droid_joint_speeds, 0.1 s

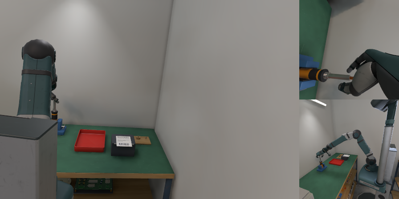R joints -20 23 97 5 -50, 694 209 199, 57 -29 -77, 54 84 9, 20, tips 15 22 125, 15 72 125, 7 42 66. Torso joints 542. Base. Camera -516 -307 594, 97 -1 -26, 2 -99 13

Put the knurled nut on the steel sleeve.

[0.00, -0.14, -0.24, 0.39, 0.00, 0.74, 0.000, 0.000, 0.000, 0.000, 0.000, 0.000, -0.005, 0.000, 0.014, 0.000, 0.000, 0.000, 0.00]
